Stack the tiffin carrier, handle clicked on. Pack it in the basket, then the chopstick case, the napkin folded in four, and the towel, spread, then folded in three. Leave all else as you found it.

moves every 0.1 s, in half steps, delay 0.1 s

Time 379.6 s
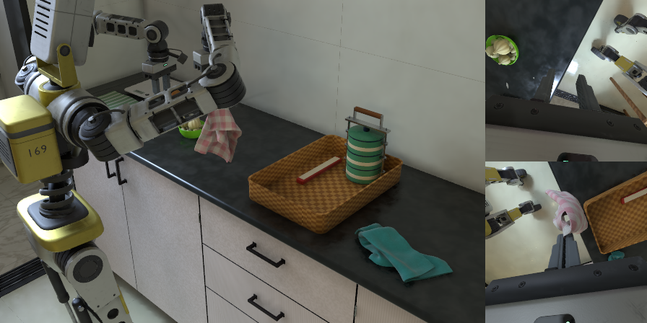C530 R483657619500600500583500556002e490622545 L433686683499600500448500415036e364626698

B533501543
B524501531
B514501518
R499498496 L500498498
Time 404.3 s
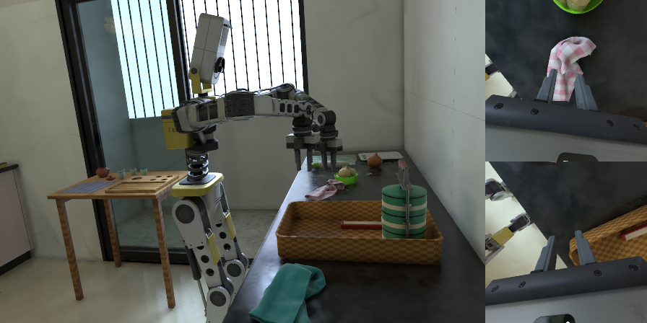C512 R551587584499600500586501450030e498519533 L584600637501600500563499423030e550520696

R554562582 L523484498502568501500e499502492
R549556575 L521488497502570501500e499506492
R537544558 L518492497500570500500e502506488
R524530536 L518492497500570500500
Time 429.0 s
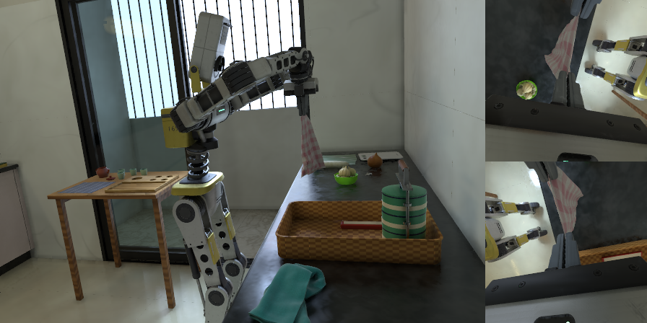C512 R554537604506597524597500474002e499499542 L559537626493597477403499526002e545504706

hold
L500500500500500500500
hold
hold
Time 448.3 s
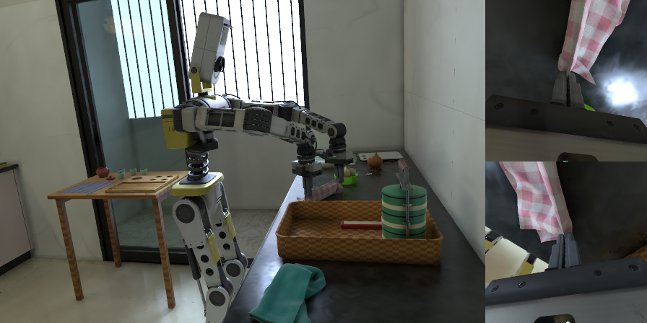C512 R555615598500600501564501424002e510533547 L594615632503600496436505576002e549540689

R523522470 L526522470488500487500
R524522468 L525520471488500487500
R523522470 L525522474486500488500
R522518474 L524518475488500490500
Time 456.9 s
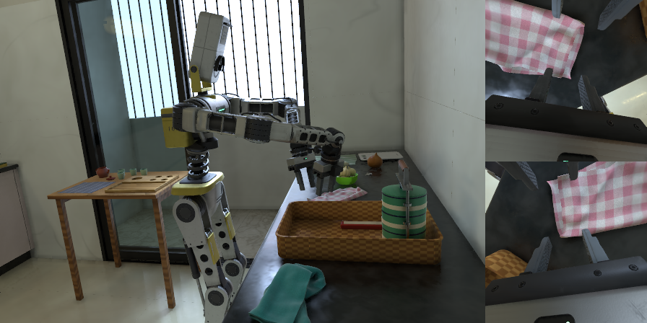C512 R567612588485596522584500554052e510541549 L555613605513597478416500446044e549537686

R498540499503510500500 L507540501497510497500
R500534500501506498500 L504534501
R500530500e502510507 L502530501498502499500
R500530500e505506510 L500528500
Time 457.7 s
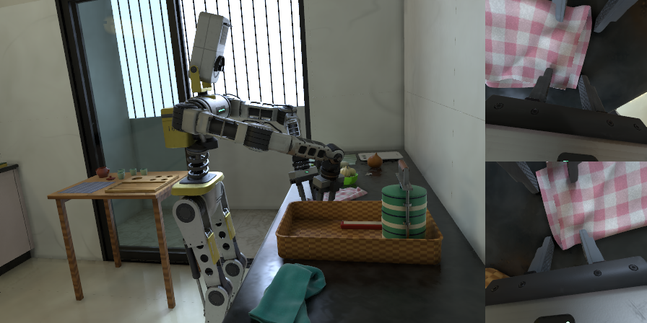C512 R567623587487596524587499550044e510547551 L557623605514596476414500450044e548544685

hold
R498504499500500503460 L499506502502502501490
R498504499500500503460 L499506502502502501490e500498497
R498504499499500502465 L497506500499500502490e501494496
L498506499499498502490e500498500
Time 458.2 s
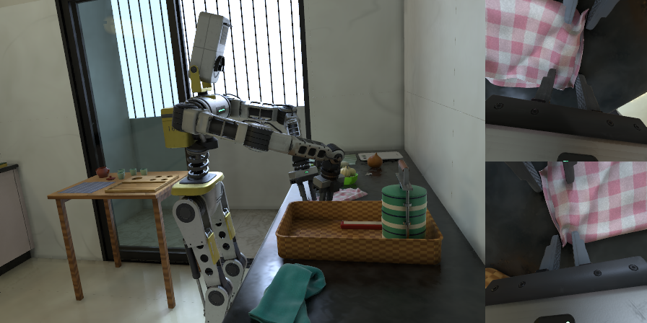C512 R567623587487596524587499550005e510547551 L557623605514596476413501451034e548544685

L497506500500500503490
L497506500500500503490
L499506502502500501493
L499506502502500501493
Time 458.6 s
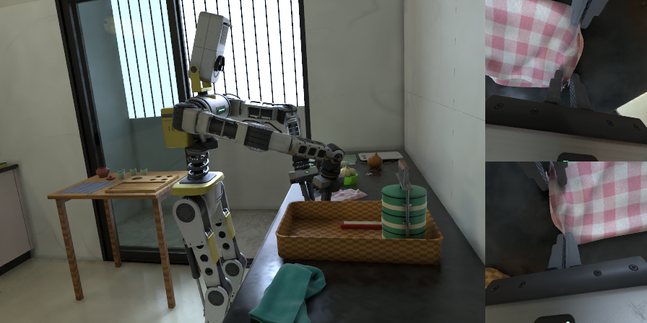C512 R567623587487596524587500550002e510546551 L557623605514596476413500450006e548543685

L499506502500500500495
hold
hold
hold
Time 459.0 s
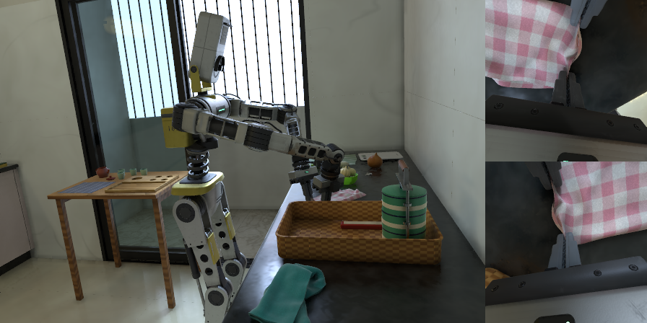C512 R567623587487596524587500550002e510546551 L556623605514596476413500450003e548543685

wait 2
R501486498 L502486501502498501500
R503466500 L503466503
R507448504 L506450502
R509444505500498500500 L509444505
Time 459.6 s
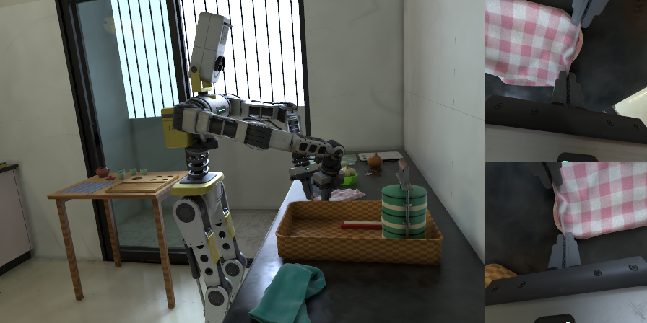C512 R567619587486596524587500550002e510545550 L557619605514596476414500450003e548541686

R510446506 L510448506
R510454506 L509456505
R505474504 L506474502
L502490501
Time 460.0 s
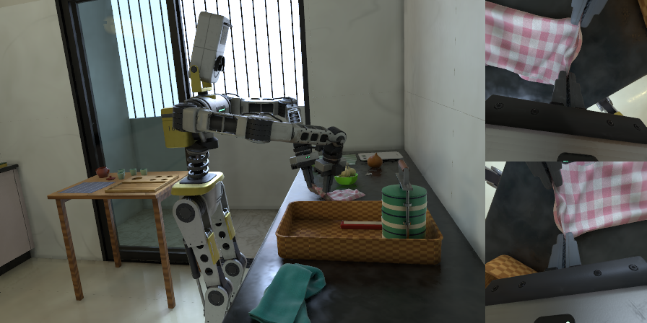C512 R569608589486596523586500551002e511540550 L559608606514596476414500450003e550536689

hold
hold
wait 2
R507474504500504500500 L509476505500504500500
R513446509500510500500e506470502 L518448510500508500500e504466517
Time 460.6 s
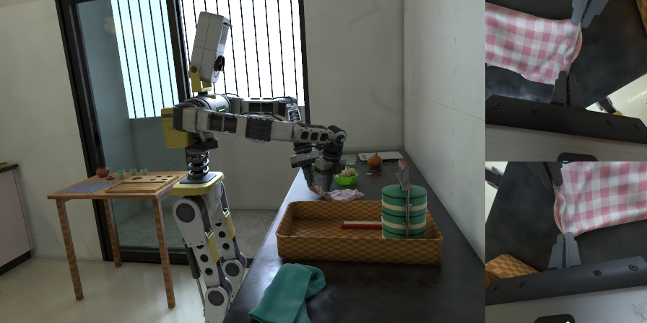C512 R569607589486596523586500550002e511539550 L559607607514596476413500450003e550535689

R515426513500512500500e504458501 L524428515499512502500
R512420513502516501500e503458500 L523420517499514502500
R507412514502520501500 L520412517500520500500
R498408514500524500500 L516408519502524501500
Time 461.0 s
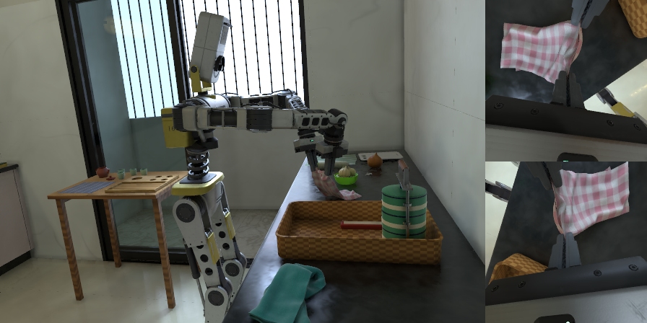C512 R573588592489596526592500539002e512529549 L565589610511596474408500461003e550525695

R493406515500526500500 L512404520502526501500
R490404518502528501500e486450486 L509404523500530500500
R484404518502532501500e488448487 L506406524500530500500
R478406520500532500500e483448486 L502410523500530500500
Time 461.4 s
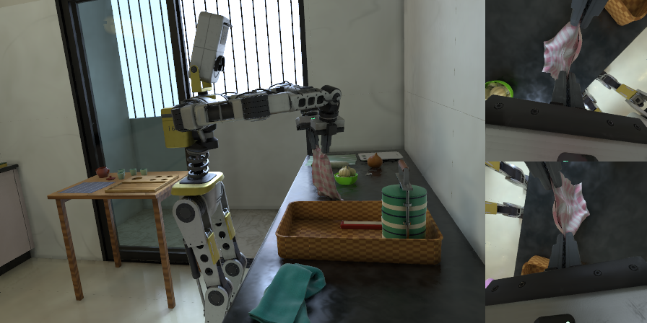C512 R571570595494596527598500521002e510521547 L566570615506596473402500479003e549519700

R468412523500534500500 L493416523500532500500
R460420526502536501500 L484422525500536500500e492470519
R453426528502536501500 L477424527500538500500e490466518
R449432530500534500500 L473428529500538500500
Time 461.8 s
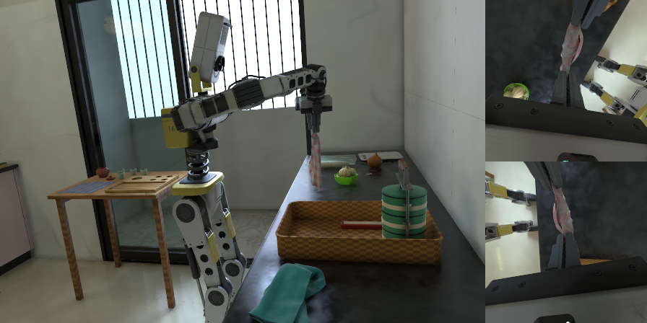C512 R563551600502596528600500495002e505511543 L564552620499596472400500504003e548512704

R452446525499530502500 L475442526500532500500
R465460520500524503500 L482460519502524501500
R481478510502514501500 L489480509502512501500
hold
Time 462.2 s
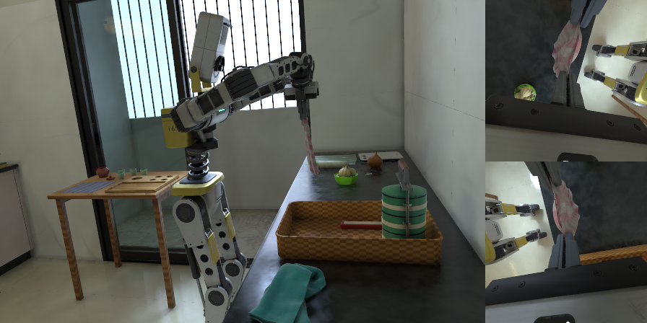C512 R554540605507596527597500475002e500503540 L559540625493596473403500525003e546507707

L500500500
hold
hold
hold
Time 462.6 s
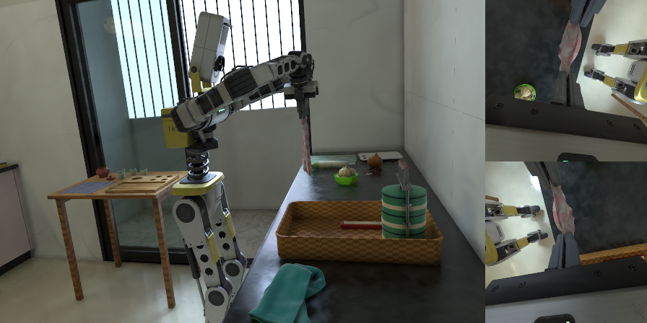C512 R554540605507596527597500474002e500503540 L559540625492596473403499525003e546507707

hold
hold
hold
hold
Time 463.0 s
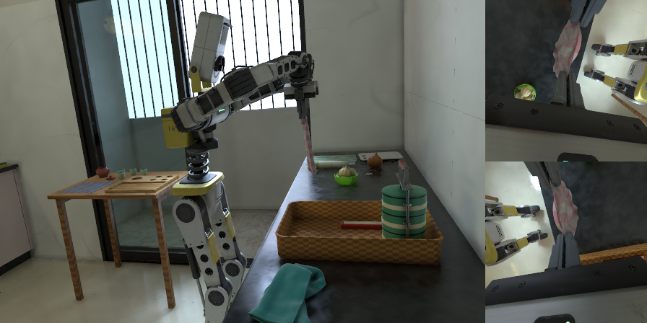C512 R554540605507596527597500474002e500503540 L559540625493596473403499525003e546507707

hold
hold
hold
hold
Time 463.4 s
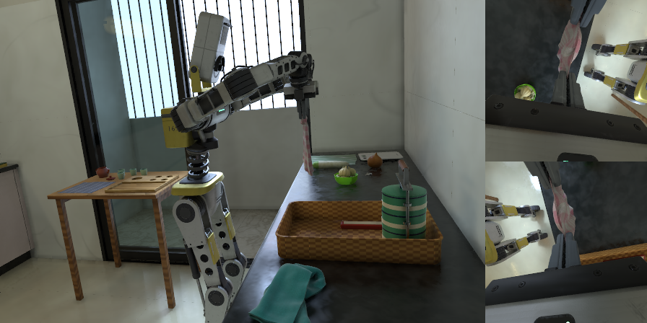C512 R554540605507596527597500474002e500503540 L559540625493596473403499525003e546507707

hold
hold
hold
B497500497
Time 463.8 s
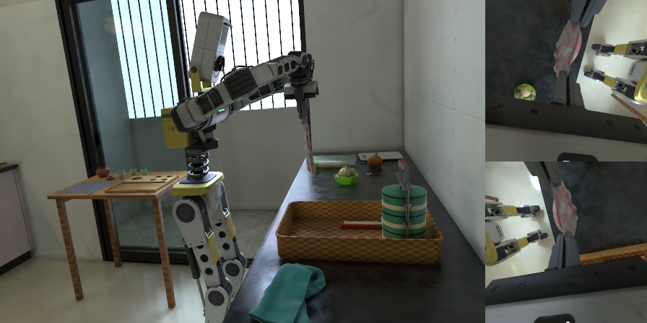C512 R554540605507596527597500474002e500503540 L559540625493596473403499525003e546507707

B490500488
B479500475
L496498499501502498500 B468501462
L494498498 B458502451
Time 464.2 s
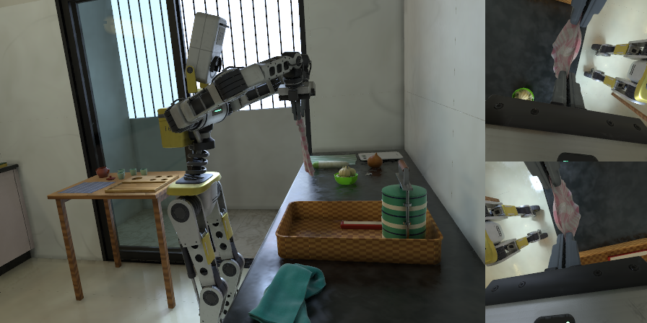C512 R546540601508596526595500469002e492503539 L553541621491596474405499530003e544507705

R496498499 L496498499 B451503441
L497498500498500499500 B445503434
B440504428
B438504426
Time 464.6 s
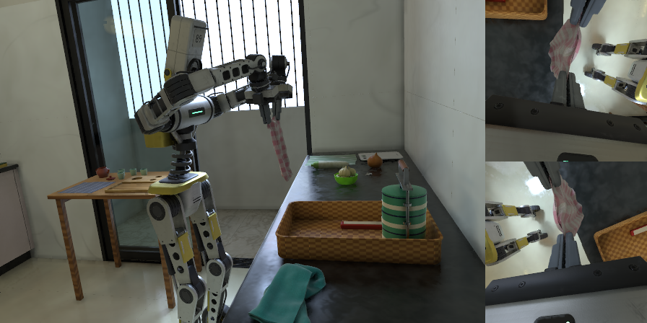C512 R515540591513596525588500452002e454503540 L525540610487596476412500548003e534507694

B438505426
B440504428
B444504432
B450503439
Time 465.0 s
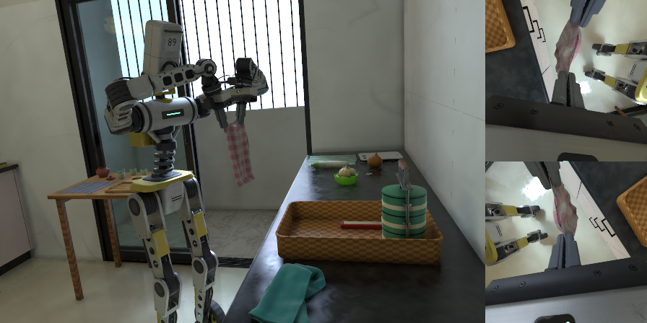C512 R477540588519596521575500434002e405503552 L490540604482596479425500566003e518507684

B457502448
B466501459
B476501471
R504502498 L504502498 B487501484
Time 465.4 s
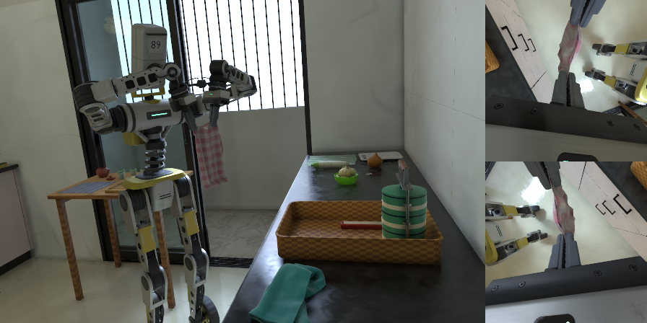C512 R450540591522596518564500423002e369503569 L466540604479596482436500577003e503507678

R506502500 L506502500 B498500493
B507500492
B516499483
B524499471
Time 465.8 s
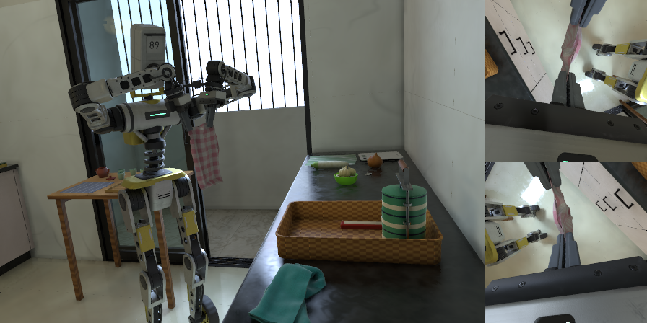C512 R449540589522596517562500421002e367503569 L465540602478596482438500578003e504507676

B532499461
B539498453
R500502497 L500502497 B545498445
B551497438
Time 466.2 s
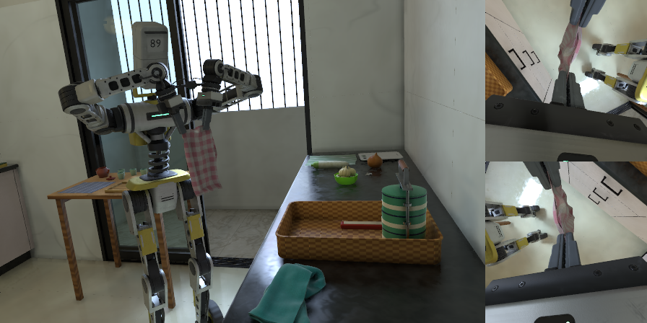C512 R445540570524596514551500414002e362503561 L463540580476596485448500586003e510507653

B556497432
L500500497 B561496428
R498500499 B564495424
B566495421
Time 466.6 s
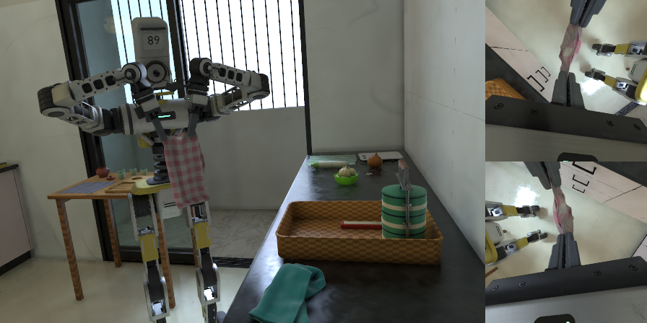C512 R434540539526596509532500405002e352503549 L454540545474596491467500595003e514507608

B566495420
B566495421
B564495422
B562496425
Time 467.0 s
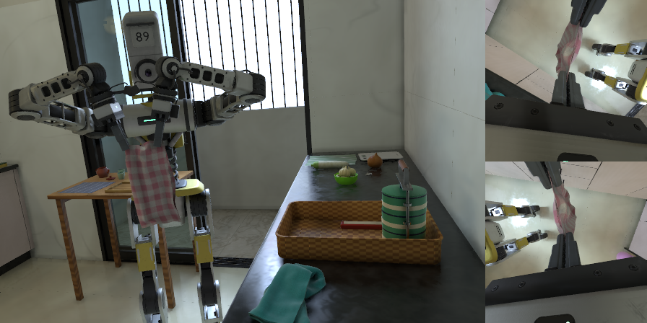C512 R413540507528596502508500400002e336503537 L434540509472596498491500600003e508507555

B559496429
B555497435
B549497441
B542498449
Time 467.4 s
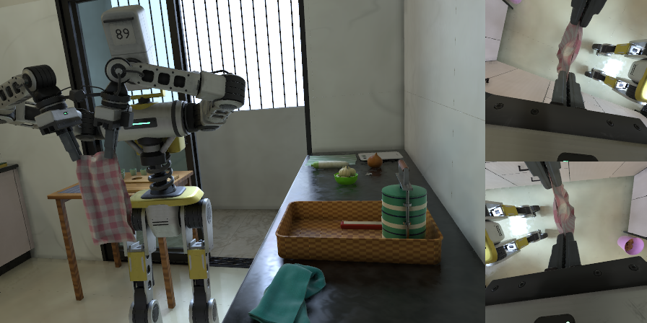C512 R389540484528596497487500401002e319503530 L410540481473596504512500599003e492507510

B535498457
R502498501 B528499466
B521500476
B512500486
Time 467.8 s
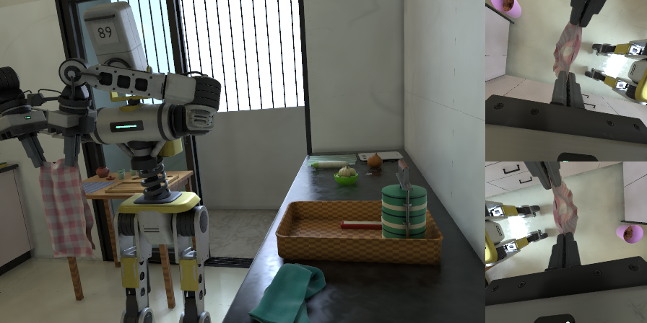C512 R373540473527596493475500403002e308503527 L393540468473596507524500597003e476507485

R504500501 L506498502
L505498504
hold
R500500500
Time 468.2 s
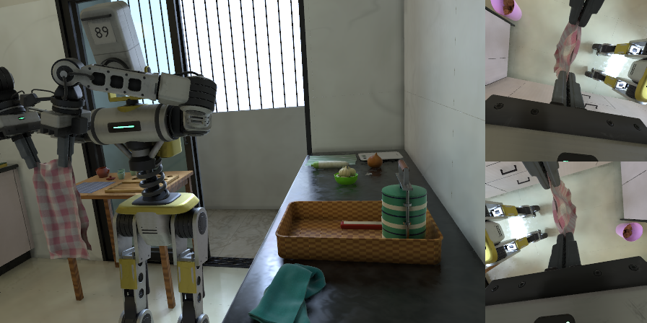C512 R372540473527596493474500403002e307503526 L392540468473596507526500597003e474507480

hold
hold
hold
hold
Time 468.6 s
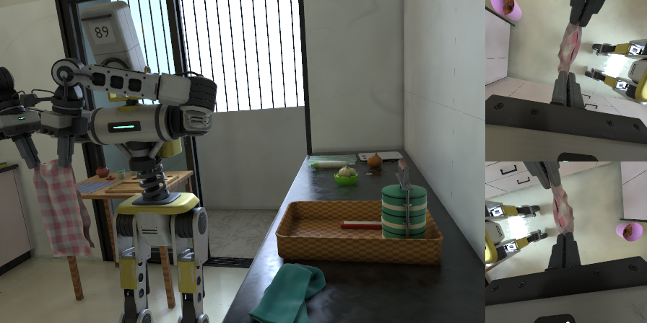C512 R372540473527596493474500403002e307503527 L392540467473596507526500597003e474507480

hold
hold
hold
hold
